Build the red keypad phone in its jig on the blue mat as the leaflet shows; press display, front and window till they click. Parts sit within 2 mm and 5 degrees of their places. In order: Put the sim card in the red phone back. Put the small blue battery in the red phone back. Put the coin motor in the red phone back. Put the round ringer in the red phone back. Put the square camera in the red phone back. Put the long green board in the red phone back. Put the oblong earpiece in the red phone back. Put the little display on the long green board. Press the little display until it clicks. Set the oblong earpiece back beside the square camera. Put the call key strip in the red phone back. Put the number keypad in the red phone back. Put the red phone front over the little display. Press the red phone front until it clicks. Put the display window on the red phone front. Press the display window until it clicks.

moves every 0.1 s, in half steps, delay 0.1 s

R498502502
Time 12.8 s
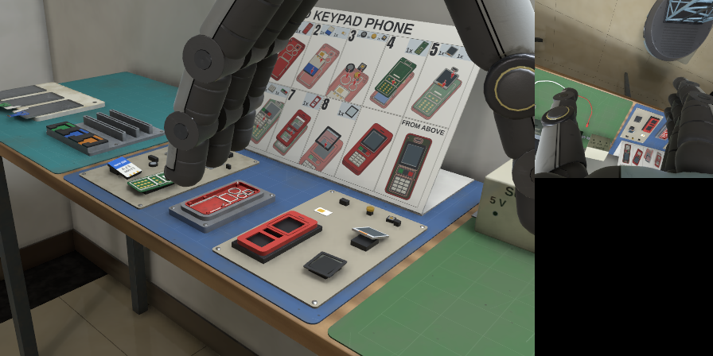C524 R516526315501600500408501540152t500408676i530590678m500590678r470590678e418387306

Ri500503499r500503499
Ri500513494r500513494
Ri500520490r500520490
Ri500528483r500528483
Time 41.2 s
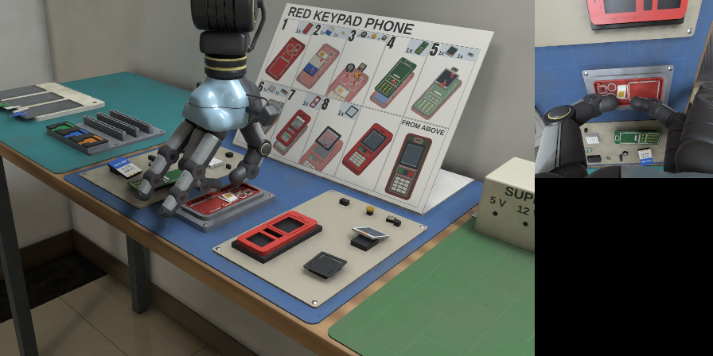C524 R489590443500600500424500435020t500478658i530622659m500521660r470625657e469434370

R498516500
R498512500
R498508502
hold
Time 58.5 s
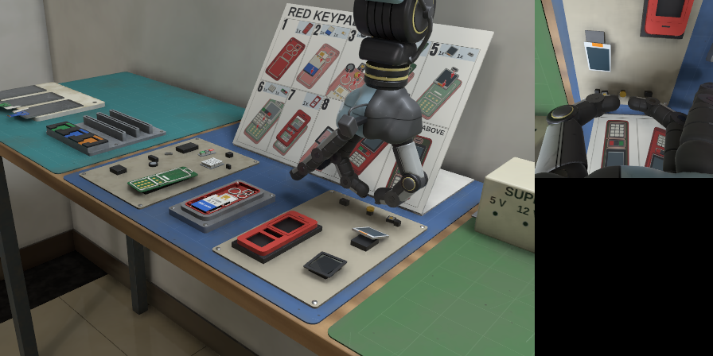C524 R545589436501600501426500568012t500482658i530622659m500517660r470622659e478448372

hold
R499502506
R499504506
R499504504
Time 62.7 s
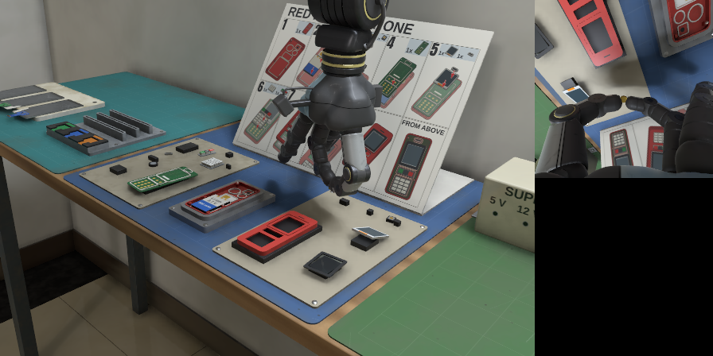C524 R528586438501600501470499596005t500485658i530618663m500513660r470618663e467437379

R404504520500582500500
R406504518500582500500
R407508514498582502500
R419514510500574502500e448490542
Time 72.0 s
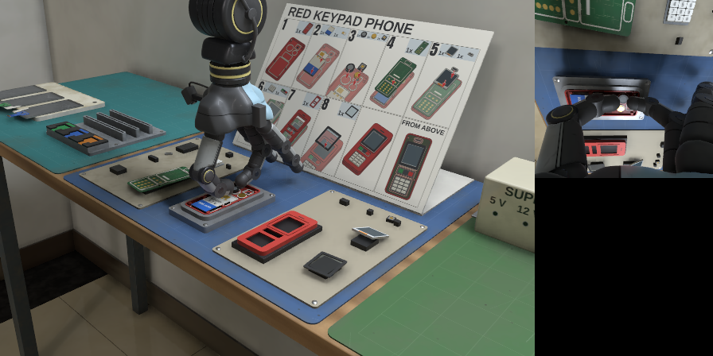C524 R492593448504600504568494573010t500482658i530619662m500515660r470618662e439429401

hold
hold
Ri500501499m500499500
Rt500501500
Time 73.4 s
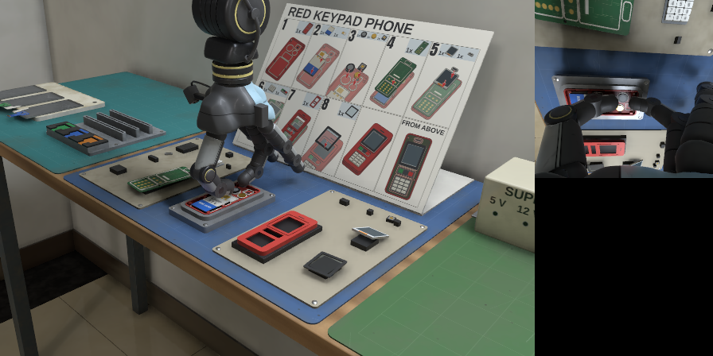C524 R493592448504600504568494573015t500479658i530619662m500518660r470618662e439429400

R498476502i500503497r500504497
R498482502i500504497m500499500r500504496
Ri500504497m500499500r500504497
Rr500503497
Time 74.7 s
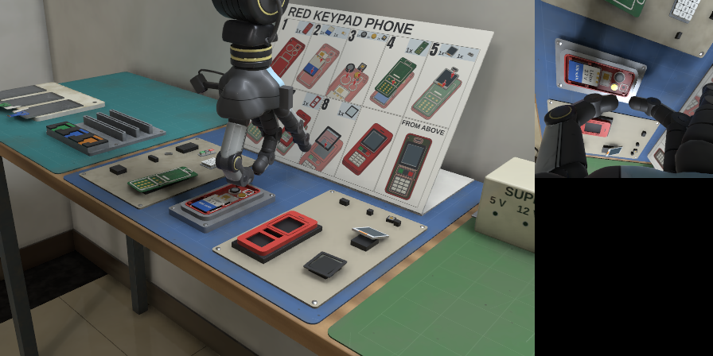C524 R501586446504600503543495590015t500479658i530624657m500518660r470625657e445427394

R580502478498422498500
R578502479498422500500
R578502480498422500500
R578502479498422498500
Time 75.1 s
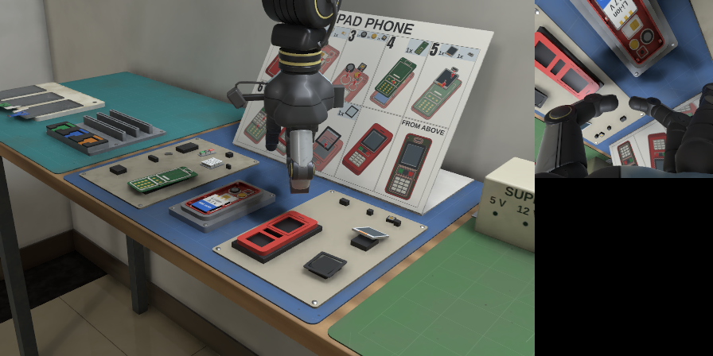C524 R518586441503600503487498599015t500479658i530624657m500518660r470625657e460432383

R578502479498422498500
R578502479498422498500
R580502478498422500500
R580504478498422500500
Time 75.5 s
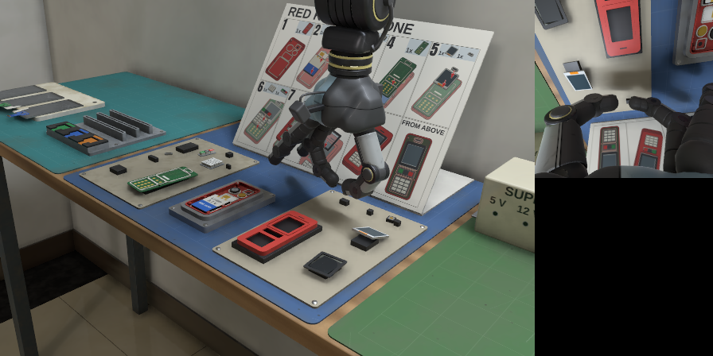C524 R535586436502600501436500577015t500479658i530624657m500518660r470625657e472440373

R572512479498430500500
R556524484498442498500
R535526491500462498500
R512516500
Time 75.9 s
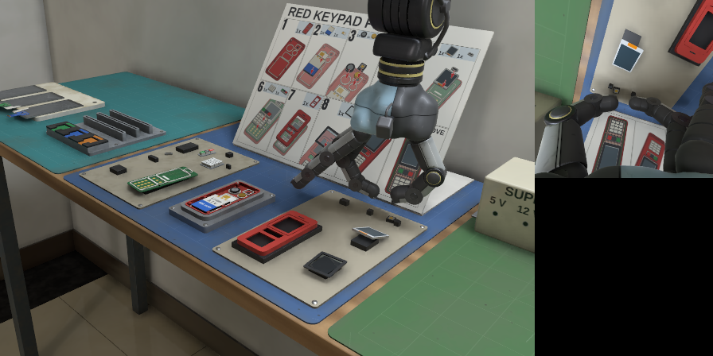C524 R550588431501600500407501536015t500479658i530624657m500518660r470625657e482450365

R501506504500496498500
hold
hold
R495508507
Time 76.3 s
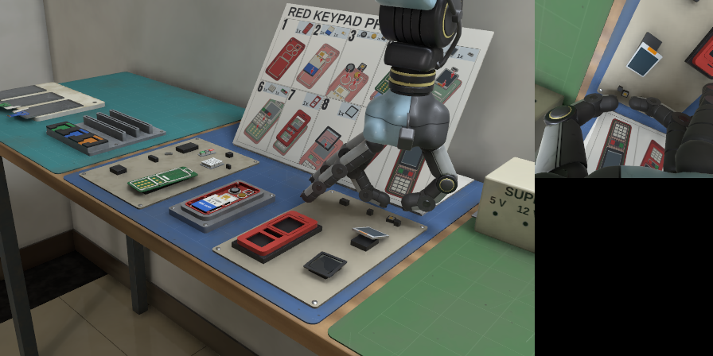C524 R552590430501600501404501528015t500479658i530624657m500518660r470625657e483452365

R498512502
R500518498
R502522498
R502522498
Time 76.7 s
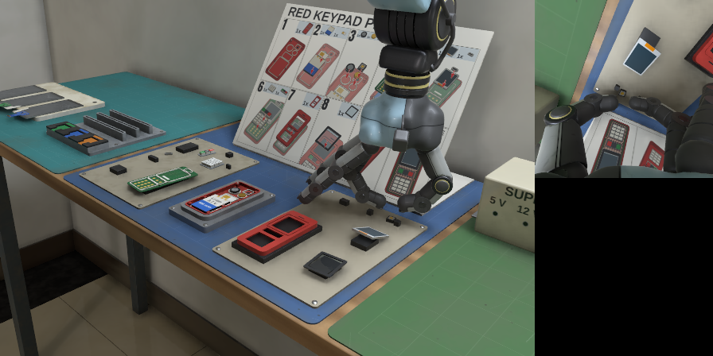C524 R552591431502600500404502529015t500479658i530624657m500518660r470625657e484453365

R500518500
hold
R498506502
hold
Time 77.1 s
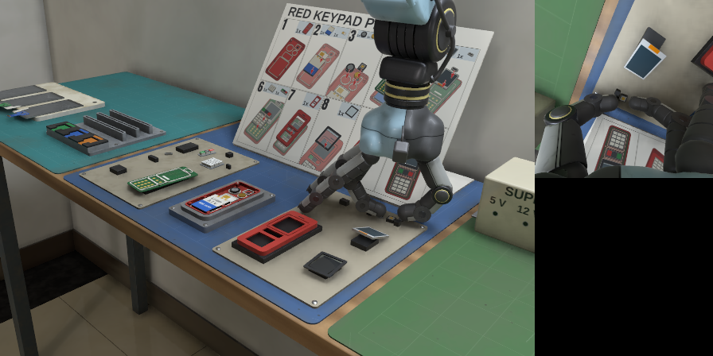C524 R552595430502600500404502529015t500479658i530624657m500518660r470625657e485455365

hold
hold
hold
R499504506
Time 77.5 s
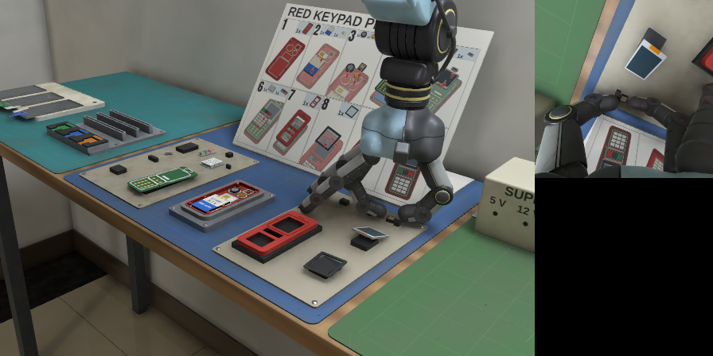C524 R552595430502600500404501529015t500479658i530624657m500518660r470625657e485455365

hold
hold
Rm500501500
hold
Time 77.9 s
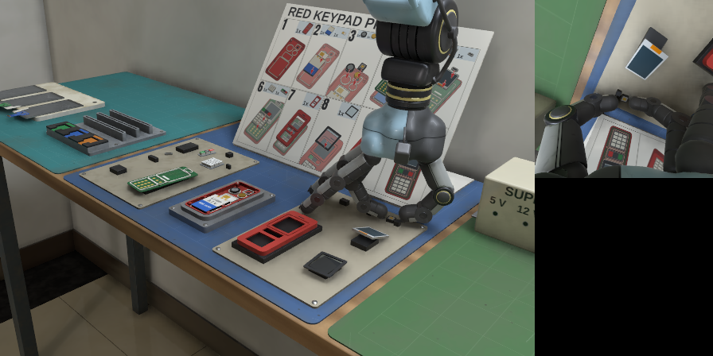C524 R552595430501600501404501529015t500479658i530624657m500518660r470625657e485455366

Rt500502500m500498500
Rt500505500m500495500
R498504502
Rt500504500m500495500
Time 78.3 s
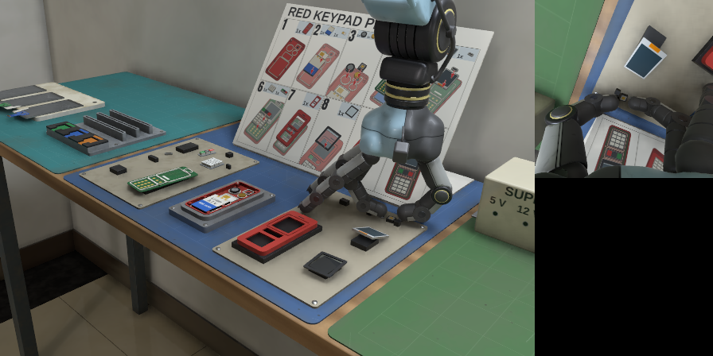C524 R552595431502600500404501529012t500481658i530624657m500516660r470625657e484455366

Rt500504500m500495500
Rt500504500m500495500
Rt500500499m500499499r500499501
Ri500497502r500497503
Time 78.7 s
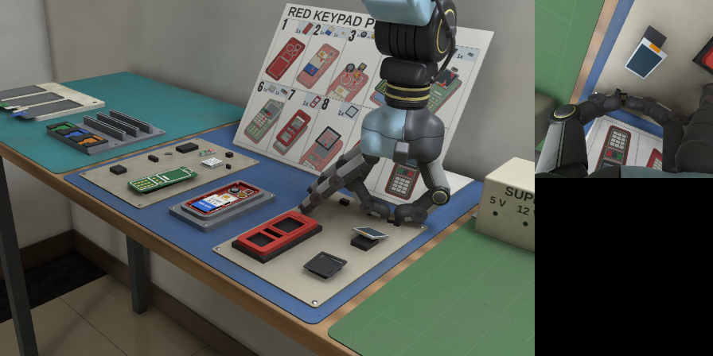C524 R552595431502600500404501529004t500484659i530624657m500512661r470625657e484455366

Ri500496504r500495504
R498496502t500501499i500496504m500498499r500495504
R500488502t500501500i500496503
R500478502i500499500r500498502
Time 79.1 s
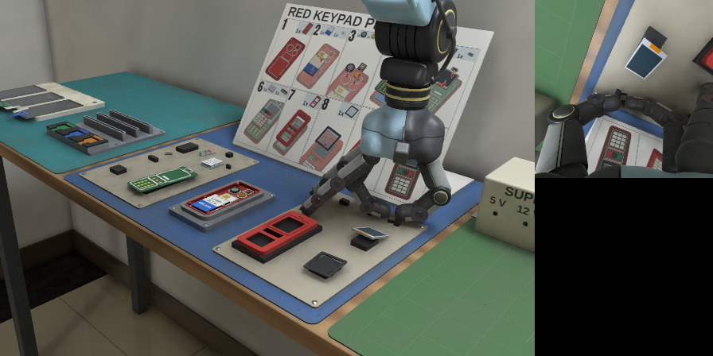C524 R552595431502600500404501529005t500484658i530622660m500512660r470620661e484455366

R494474503498502500500i500501499
R469470511500508500500i500499500
R438470521500514500500
R404480534500522500500
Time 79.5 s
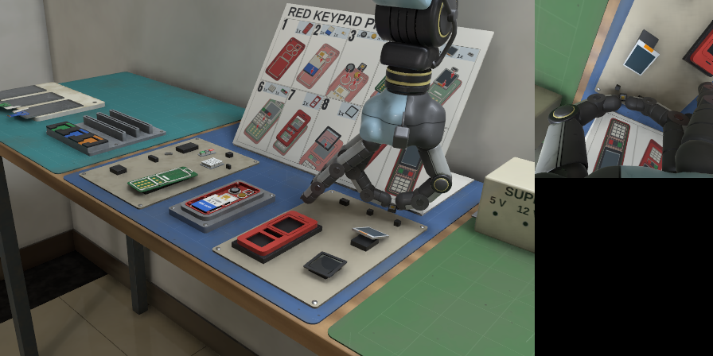C524 R550589431502600500405501531005t500484658i530620661m500512660r470618662e482450366

R381494544498526500500
R371504543498530502500
R369504543500530500500
R370504539500530500500
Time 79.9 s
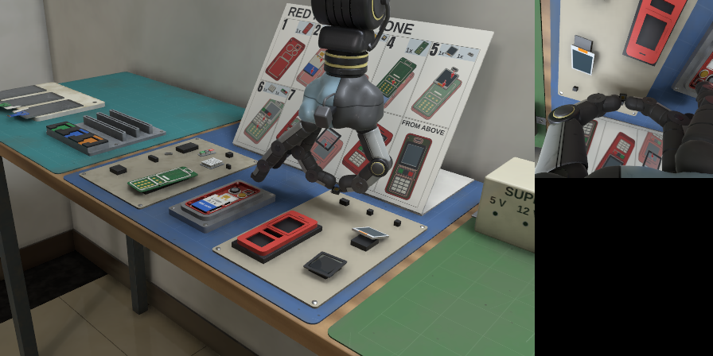C524 R528586439502600501412501547005t500484658i530617662m500512660r470618663e472439373

R374506539500530502500
R397518529500526502500
R424526521500518502500
R461522508500510502500
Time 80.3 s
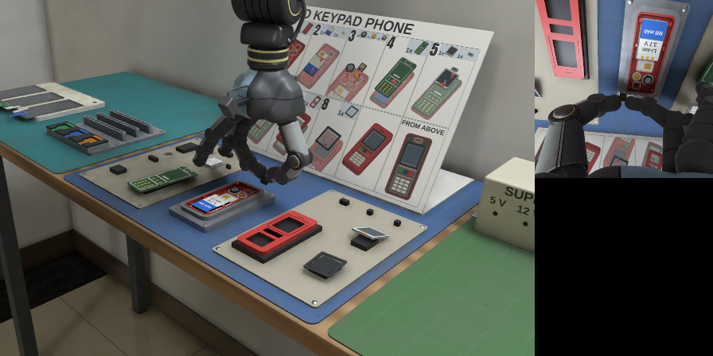C524 R502587447502600501424501565005t500484658i530617662m500512660r470618663e460431382

R483512507
hold
hold
hold
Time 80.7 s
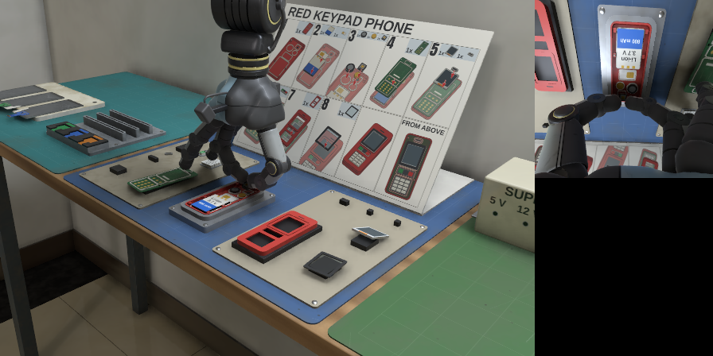C524 R497590448501600501427500568005t500484658i530617662m500512660r470618663e458432385

hold
R501506504489498508500
R505510505480496515500
R505512505484496513500
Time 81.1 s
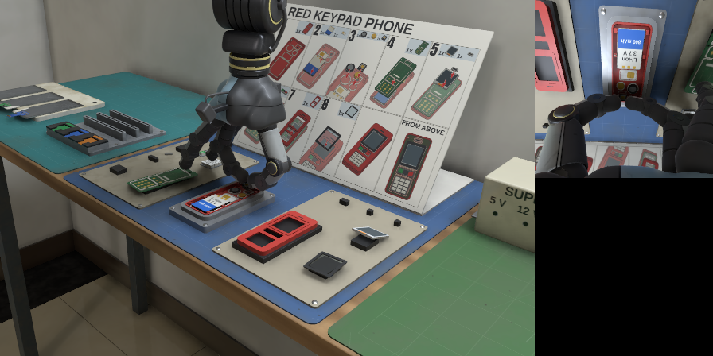C524 R497590448499600499426500568005t500484658i530617662m500512660r470618663e459433386

R502510502
hold
hold
R496504503
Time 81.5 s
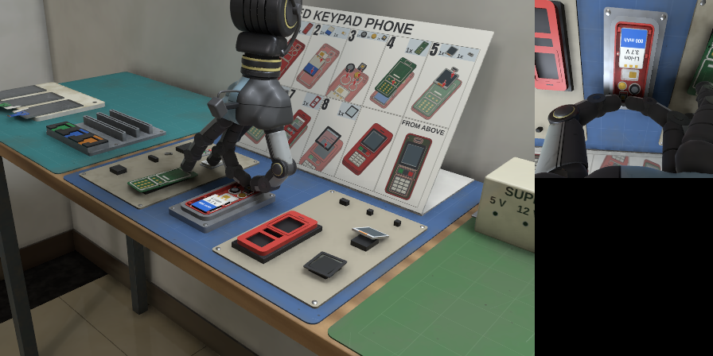C524 R498592448494599492425501566005t500484658i530617662m500512660r470618663e461438387

hold
R498502500
hold
R500502500
R502502498
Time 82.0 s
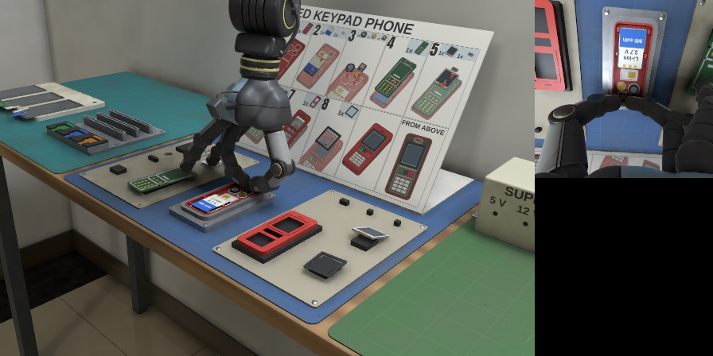C524 R498592448494599492425501566005t500484658i530617662m500512660r470618663e461438388

hold
hold
hold
R496502503
hold
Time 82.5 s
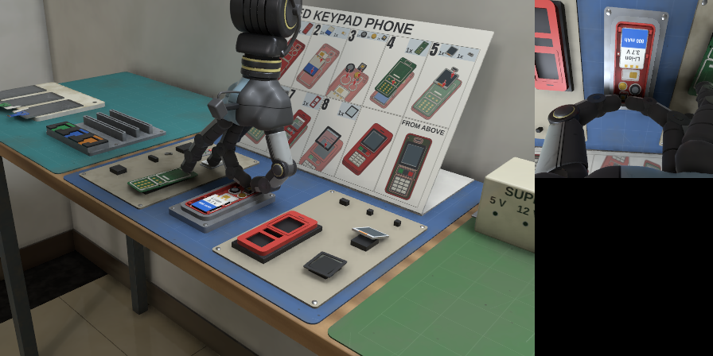C524 R498592448494599492425501566005t500484658i530617662m500512660r470618663e461438387

R496502501
hold
hold
hold
Rm500499500
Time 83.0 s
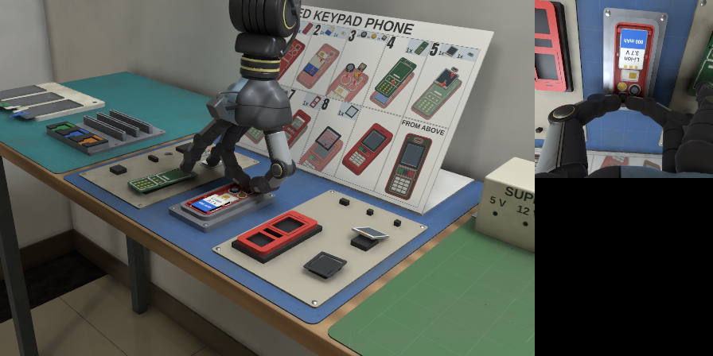C524 R498592448494599492425501566005t500484658i530617662m500512660r470618663e461438387

Rt500499500m500499500
Rm500501500
hold
Rt500497500i500502499m500504500r500502499
